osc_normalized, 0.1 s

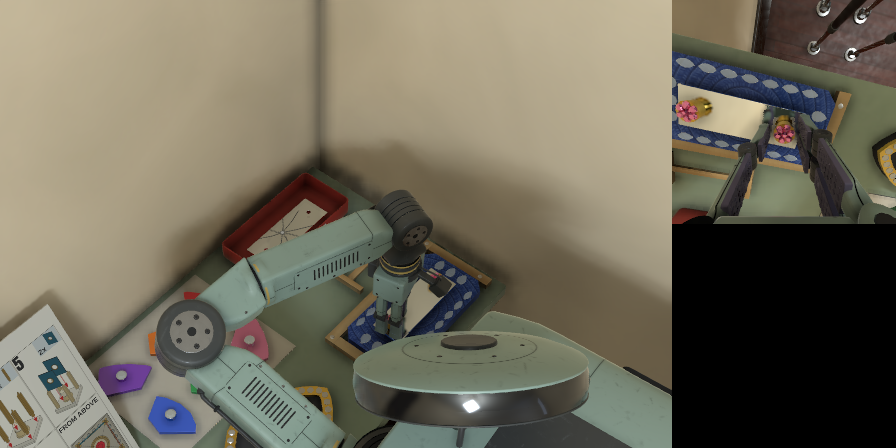R 436 -324 55, 0 0 -100, -15 99 0, 35. Base. Camera -103 618 1559, 37 -53 -76, -81 -58 1

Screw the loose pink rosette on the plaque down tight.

[0.000, 0.000, 0.000, 0.001, 0.001, 0.328, 0.42, 0.000, 0.000, 0.000]
